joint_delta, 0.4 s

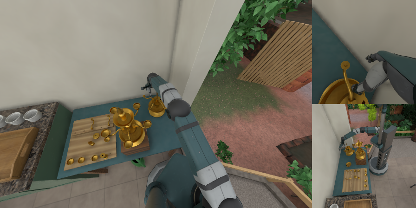R joints -60 71 43 43 -1, 413 643 176, -11 -21 -97, 47 85 -24, 96, tips 18 5 124, 23 119 118, 4 121 123. Torso joints 715. Base. Head 40 56. Camera -5 219 895, 43 36 -83, 64 -77 0

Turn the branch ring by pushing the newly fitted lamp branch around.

R502487479534499500t497501499i501500500m500500500 B500500500
